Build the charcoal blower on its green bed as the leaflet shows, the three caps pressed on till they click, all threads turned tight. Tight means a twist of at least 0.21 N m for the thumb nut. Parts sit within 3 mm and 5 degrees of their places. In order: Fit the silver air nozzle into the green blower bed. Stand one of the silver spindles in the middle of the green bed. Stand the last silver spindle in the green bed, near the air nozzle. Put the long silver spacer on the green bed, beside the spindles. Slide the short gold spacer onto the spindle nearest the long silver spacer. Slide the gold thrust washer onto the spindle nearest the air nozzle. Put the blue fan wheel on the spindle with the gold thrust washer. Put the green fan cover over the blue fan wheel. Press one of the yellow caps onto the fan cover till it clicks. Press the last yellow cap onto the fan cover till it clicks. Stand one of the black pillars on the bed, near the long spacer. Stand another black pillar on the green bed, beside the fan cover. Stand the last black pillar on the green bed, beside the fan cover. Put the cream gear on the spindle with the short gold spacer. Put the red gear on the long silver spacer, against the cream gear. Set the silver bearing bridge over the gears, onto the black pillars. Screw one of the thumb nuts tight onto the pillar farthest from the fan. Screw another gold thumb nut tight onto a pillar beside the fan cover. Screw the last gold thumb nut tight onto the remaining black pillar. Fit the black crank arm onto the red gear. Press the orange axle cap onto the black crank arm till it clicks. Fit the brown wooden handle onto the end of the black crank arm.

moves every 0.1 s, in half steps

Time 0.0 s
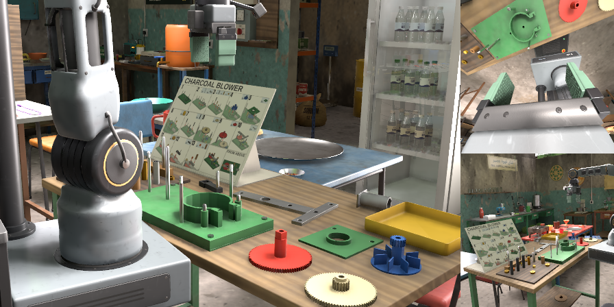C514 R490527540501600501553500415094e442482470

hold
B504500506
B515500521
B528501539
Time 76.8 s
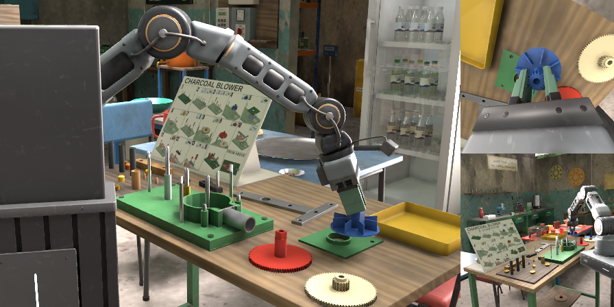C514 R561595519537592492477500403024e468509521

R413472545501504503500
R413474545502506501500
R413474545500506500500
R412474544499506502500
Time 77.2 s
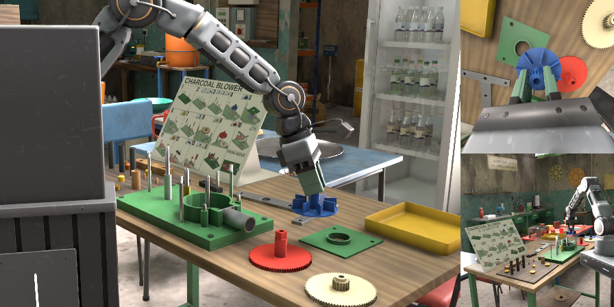C514 R542589529537593491474501403024e453496525

R413474545499506502500
R413472545500506500500
R413472545502506501500
R413474545501504503500
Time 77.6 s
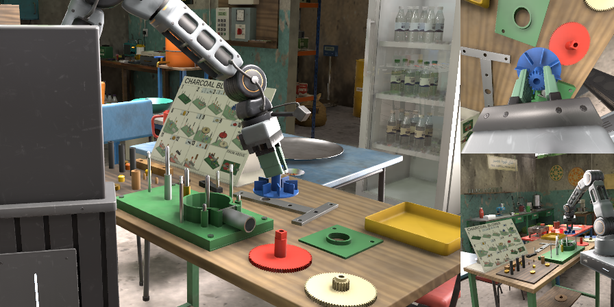C514 R522583539536593489470501405024e437487527

R415474543499504502500
R415472543500506500500
R413474545
R415478546501504503500
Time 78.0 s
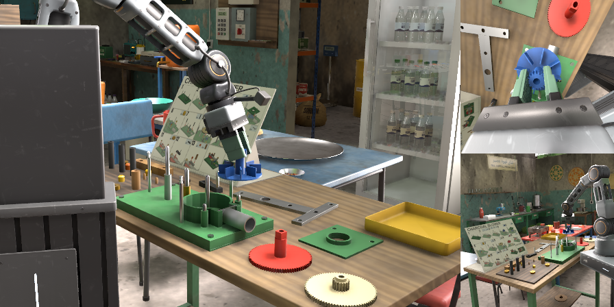C514 R503577549536593488467501406024e421483525

R416484544499504502500
R424492540
R451508525502502501500
R480520511
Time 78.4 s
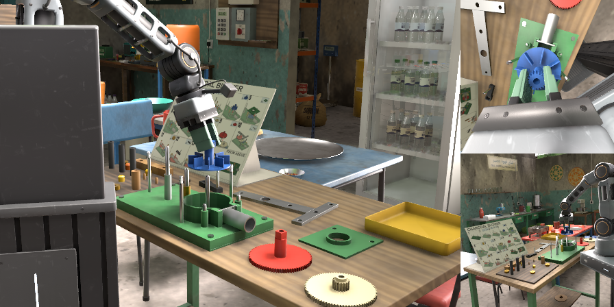C514 R487576556535593488465501406024e412482522

R498516503
R502506501
hold
R500500500
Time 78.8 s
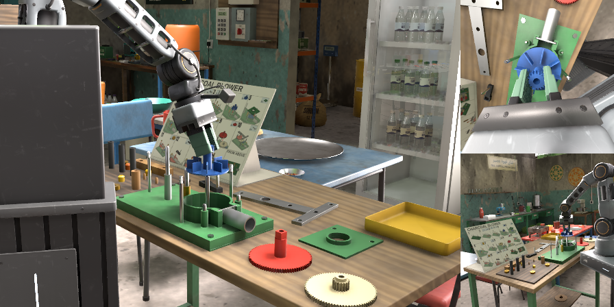C514 R487578557535593488464501407024e413482523

hold
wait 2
R499504502
R499510502
R501514503
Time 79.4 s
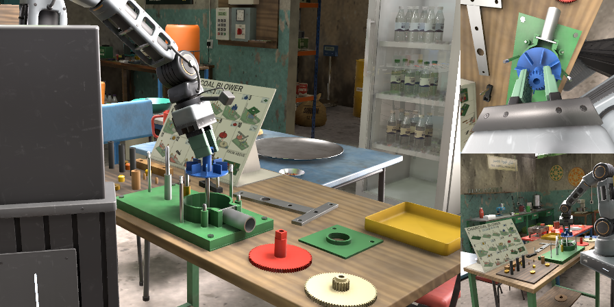C514 R487579557535593488464501407024e413482524

R502518501
R500522500
R500530500
R500548500
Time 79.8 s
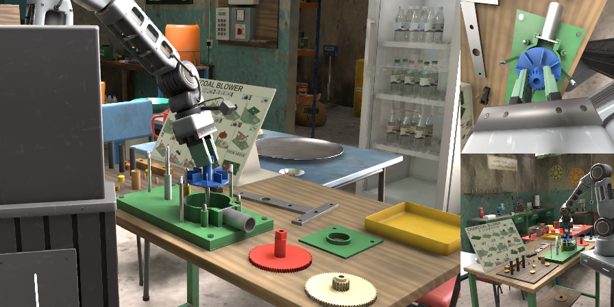C514 R487586557535593488464501407024e417482526

R500564500
R502568501
R500564500
R500546500
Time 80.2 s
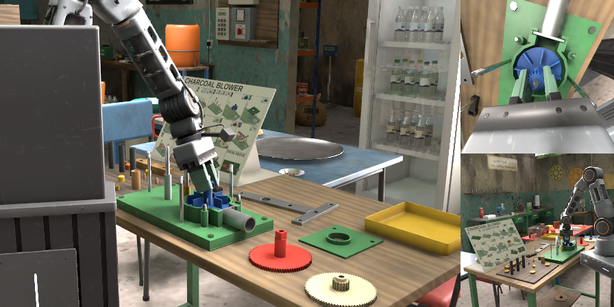C514 R487600557534593488464501407024e427485533

R500526500
R500512500
hold
hold
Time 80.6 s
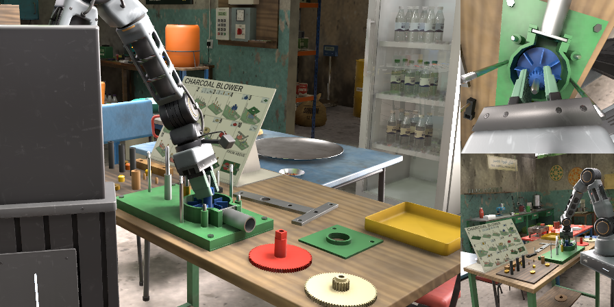C514 R487603557534593488465501407024e430486535

R500500500498500499510
R500500500498500499509
hold
hold
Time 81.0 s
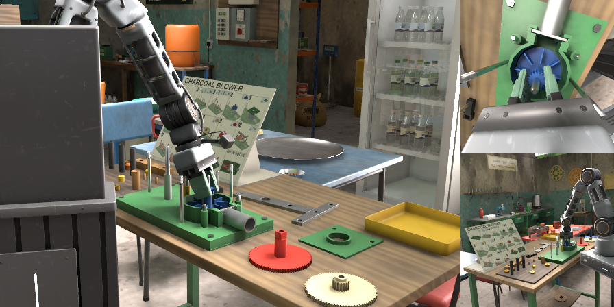C514 R487603557535593488464501407030e430486535

hold
hold
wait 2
R500482500
R500462500
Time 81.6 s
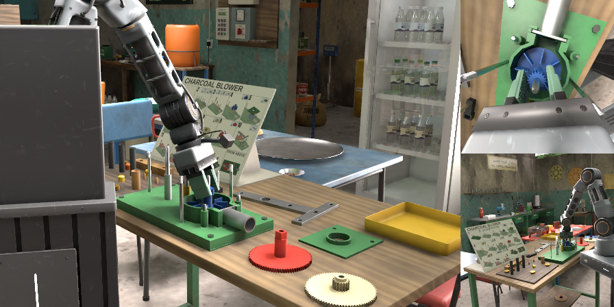C514 R487601557535593487465501406033e429486534

R498446499
R503440499502498501539
R525440493502494504500
R549448485503488507500
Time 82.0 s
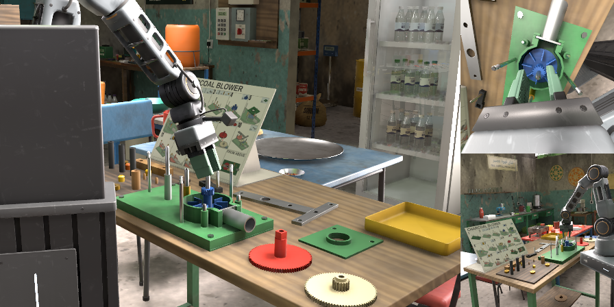C514 R489588556534593489467501406034e421483528

R574472480502478511500
R587496475501472513500
R589510473503468514500
R583512474503466514500
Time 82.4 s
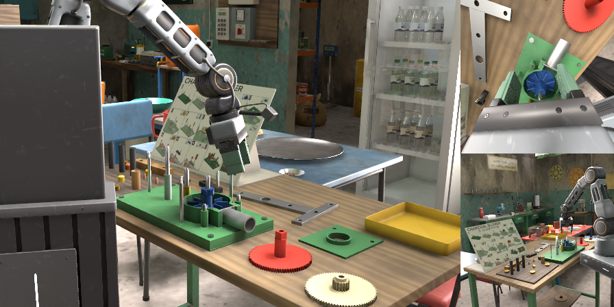C514 R507586551527596497485501401070e431486529

R579514477501466513500
R578516478499468512500
R576516477499468512500
R575514476499468512500
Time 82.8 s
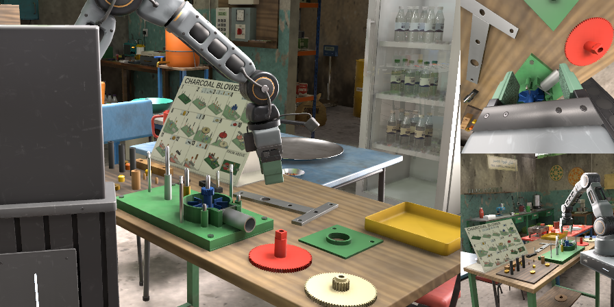C514 R525589546517599502510500401072e447493529

R577514476498468513500
R580516475497468512500
R584518473497468512500
R586520470495470511500
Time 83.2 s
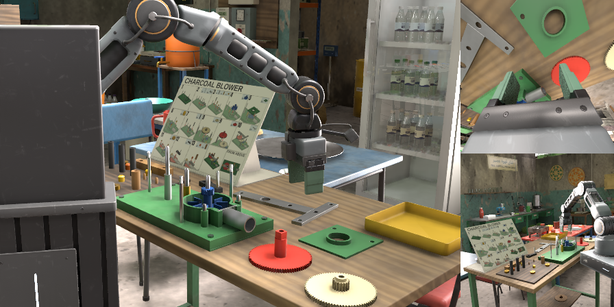C514 R543593540506600503534501406072e464506528

R585528471494474508500
R577532476495478507500
R549532485498488503500
R519528494
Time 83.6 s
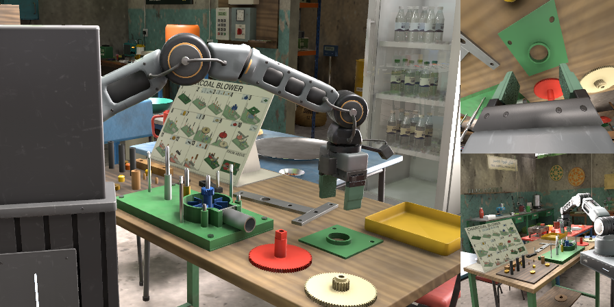C514 R558600535499600500549501413072e478524527

R503514499
R500506500
hold
hold
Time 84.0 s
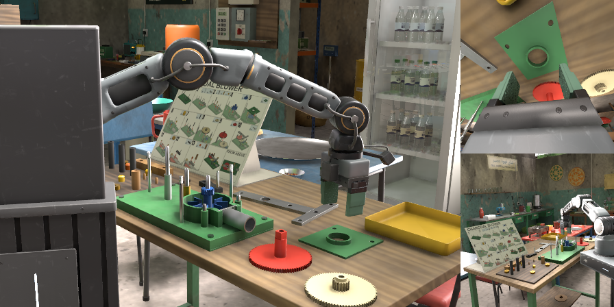C514 R559602535500600500549500413072e478525527

hold
hold
R500514500
R500530500
R501546498
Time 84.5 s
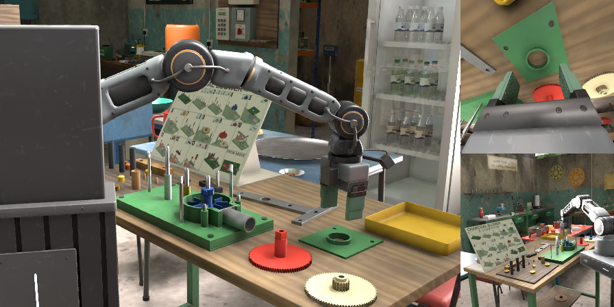C514 R559605535500600500549500413072e479527527

R501556498
R500556500
R500546500
R500532500
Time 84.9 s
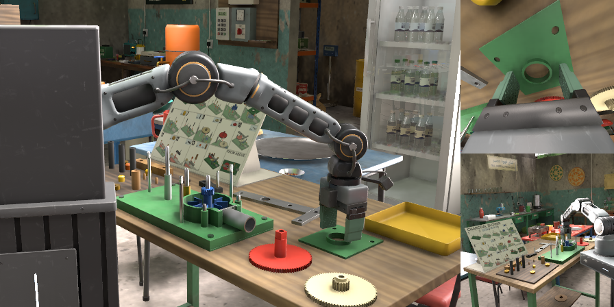C514 R559617535500600500549500413072e481532527

R500520500
R500508500
hold
hold
R500500500500500500460
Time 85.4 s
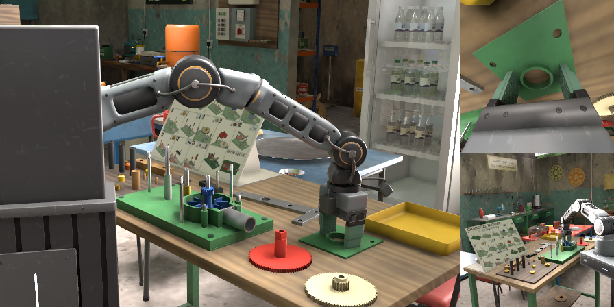C514 R559619535500600500549500413072e482534527

R500500500500500500460
R500500500500500500460
hold
R499500502500500500460
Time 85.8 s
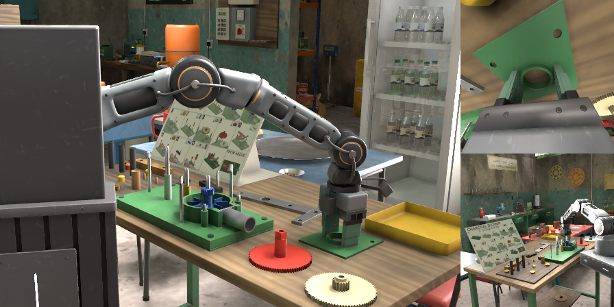C514 R559620535500600500549500413053e482534527

R500500500500500500460
R500500500500500500490
R500500500500500500490
R500500500500500500490
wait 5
R499480502500502500500
R494458501500506500500
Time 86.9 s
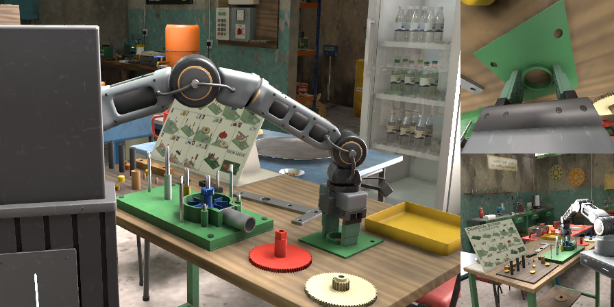C514 R559618535500600500548500412053e482533527

R481432506500518500500
R463418511500532500500
R445420516500542500500
R430432520500550500500
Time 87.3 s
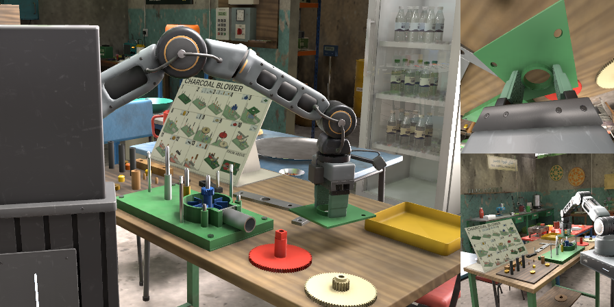C514 R551602537501600500528500404053e474518528

R420442525499554502500
R413450528501556503500
R410458528502558501500
R409462527500560500500
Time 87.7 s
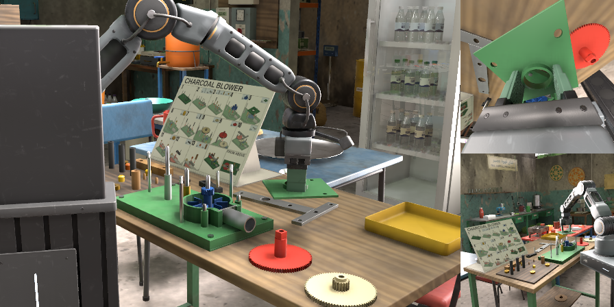C514 R533591543501600501485501401053e459501529

R409464527499562502500
R408464529499560502500
R408464529500558500500
R408464529502558501500
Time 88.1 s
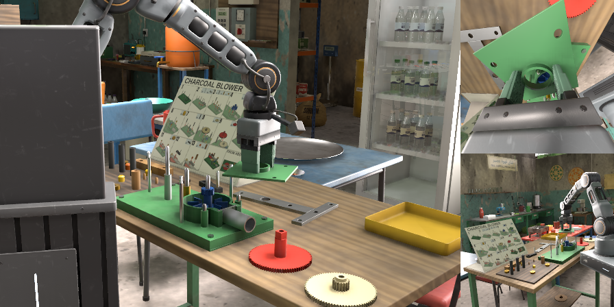C514 R513583549501600500442501418053e441490529

R408466529502554501500
R409474527500548500500
R413492525500540500500
R424512523499532502500
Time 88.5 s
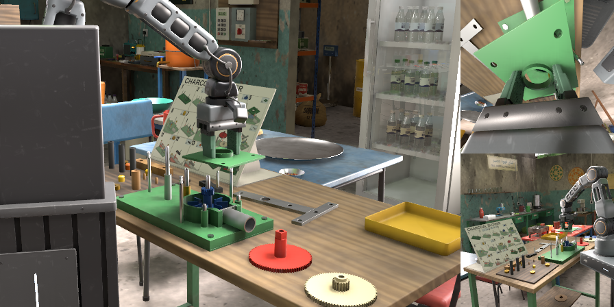C514 R492579555502600501417502445053e425484527

R455524515499520502500
R487526505
R497518501
R500506500
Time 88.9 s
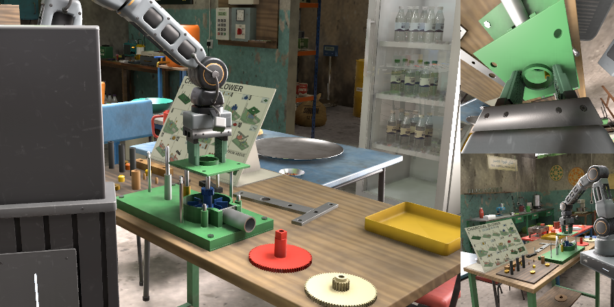C514 R487584556501600500412501452053e424484527

hold
hold
hold
hold
R502504501502498501500
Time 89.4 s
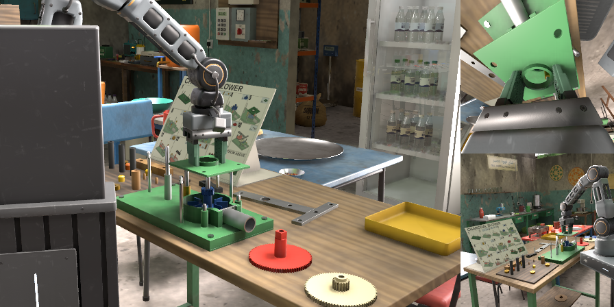C514 R487584556501600500412501452053e424484527

R503512502503498502500
R503526502
R502540501
R500552500
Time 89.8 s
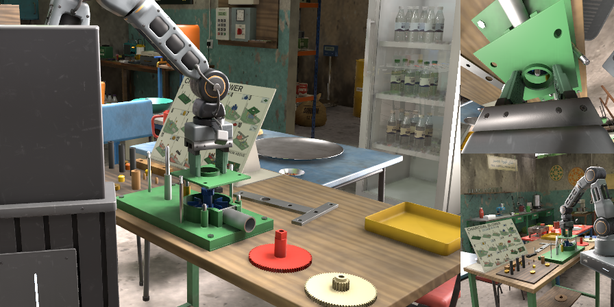C514 R487591557500600502413501451053e428485529

R500556500
R500544500
R500528500
R500518500
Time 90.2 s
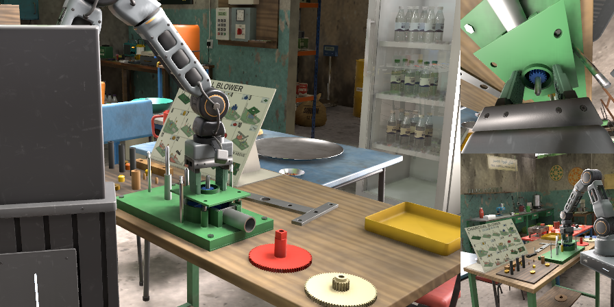C514 R487600557500600502413501451053e435487532

R500516500
R500516500
R500518500
hold
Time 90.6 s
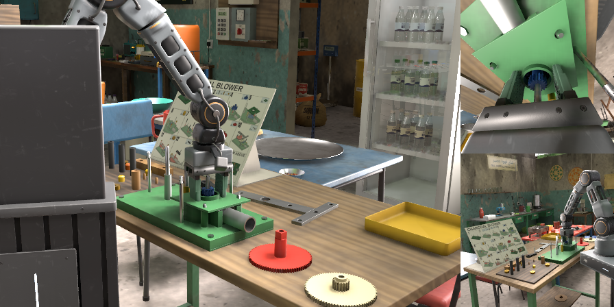C514 R487604557500600502413501451053e437488533

R500500500
hold
hold
R500500500500500500510
R500500500500500500509
